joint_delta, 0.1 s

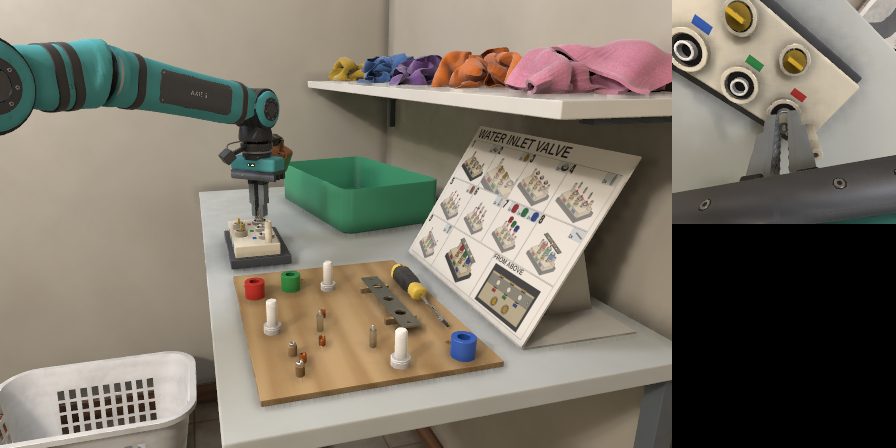R joints -25 24 77 0 79 -6, 813 352 77, 0 0 -100, -52 86 0, 9. Camera 323 -680 376, 54 80 -28, 83 -56 -1

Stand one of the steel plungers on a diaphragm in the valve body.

R500500501500500500512
